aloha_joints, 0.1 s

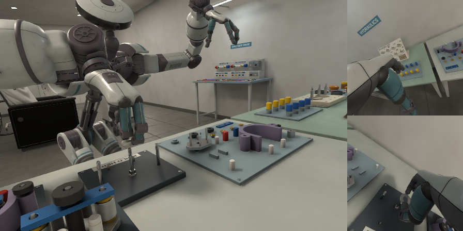R joints 124 82 -86 134 -124 82 -106, 611 -377 86, 3 -1 -100, 94 -34 3, 16, tips 24 32 134, 26 82 136, 8 56 79. L joints 123 79 -44 126 90 -101 44, 538 380 348, 0 0 -100, -100 0 0, 119, tips 22 14 152, 30 -130 154, 6 -130 154. Torso joints 338. Camera 941 -677 241, -55 80 -23, 83 55 -7
[2.138, 1.377, -0.762, 2.195, 1.564, -1.766, 0.768, 1.00, 0.022, 0.014, 0.152, 0.030, -0.130, 0.154, 0.006, -0.130, 0.154, 2.159, 1.433, -1.498, 2.343, -2.167, 1.423, -1.849, 0.13, 0.024, 0.032, 0.134, 0.026, 0.082, 0.136, 0.008, 0.056, 0.079, 0.338]

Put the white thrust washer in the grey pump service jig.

[2.139, 1.376, -0.762, 2.195, 1.563, -1.767, 0.768, 1.00, 0.022, 0.014, 0.152, 0.030, -0.130, 0.154, 0.006, -0.130, 0.154, 2.150, 1.447, -1.501, 2.344, -2.168, 1.406, -1.861, 0.01, 0.024, 0.037, 0.132, 0.027, 0.075, 0.133, 0.008, 0.056, 0.079, 0.338]
